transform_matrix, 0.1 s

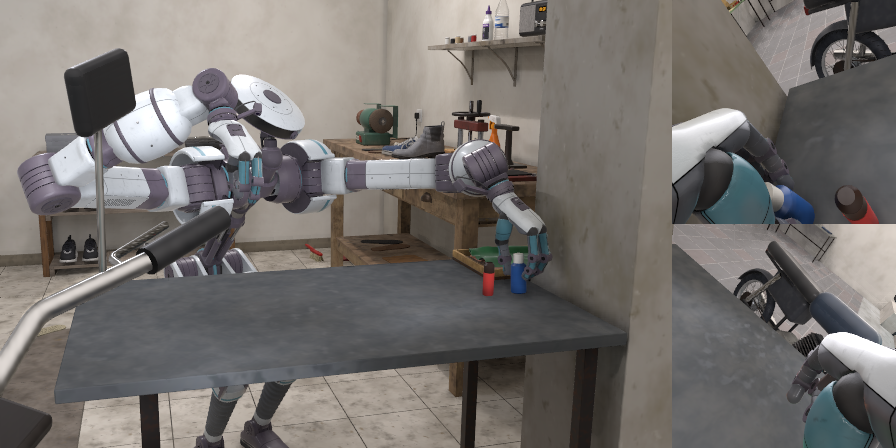R 673 -365 1034, 0 -1 -100, 98 -18 0, 36, tips 23 19 141, 23 97 142, 9 54 93. L 1021 128 874, 0 0 -100, -99 -11 0, 28, tips 22 -31 153, 30 -81 155, 6 -78 155. Base. Camera 1997 -1156 1297, -77 60 -20, 62 79 0
right matrix: 0.183 0.983 0.000 0.673 0.983 -0.183 -0.008 -0.365 -0.008 0.002 -1.000 1.034; gripper: 0.036; thumb: 0.023 0.019 0.141; index: 0.023 0.097 0.142; middle: 0.009 0.054 0.093
left matrix: 0.113 -0.994 0.003 1.021 -0.994 -0.113 -0.002 0.128 0.002 -0.003 -1.000 0.874; gripper: 0.028; thumb: 0.022 -0.031 0.153; index: 0.030 -0.081 0.155; middle: 0.006 -0.078 0.155
base: 0.000 0.000 0.000

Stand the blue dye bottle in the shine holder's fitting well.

right index: 0.023 0.097 0.143; middle: 0.009 0.055 0.093
left matrix: 0.113 -0.994 0.003 1.021 -0.994 -0.113 -0.002 0.128 0.002 -0.003 -1.000 0.875; gripper: 0.012; thumb: 0.022 -0.041 0.151; index: 0.030 -0.075 0.154; middle: 0.006 -0.076 0.154
